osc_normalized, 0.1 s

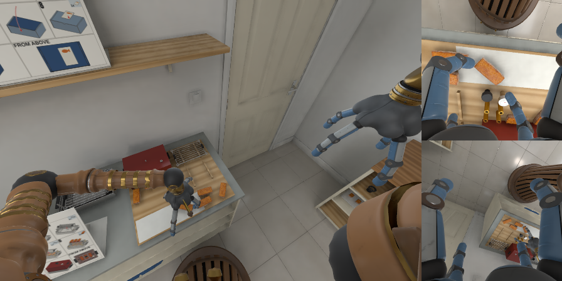R 356 -481 529, 0 0 -100, 0 100 0, 195, tips 0 -110 179, 109 0 179, 0 109 179, -109 0 179. L 415 96 78, 0 0 -100, -95 33 0, 195, tips 0 142 158, 60 0 179, 0 -139 161, -60 0 179. Base. Camera 113 -13 906, 66 -8 -75, -12 -99 0

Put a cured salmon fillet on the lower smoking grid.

[0.000, 0.000, 0.000, 0.000, 0.000, 0.000, -1.00, 0.000, 0.000, 0.000, 0.000, 0.000, 0.000, 0.000, 0.000, 0.000, 0.000, 0.000, 0.000, 0.000, 0.000, 0.000, 0.000, 0.000, 0.000, -1.00, 0.000, 0.000, 0.000, 0.000, 0.000, 0.000, 0.000, 0.000, 0.000, 0.000, 0.000, 0.000, 0.000, 0.000, 0.000]
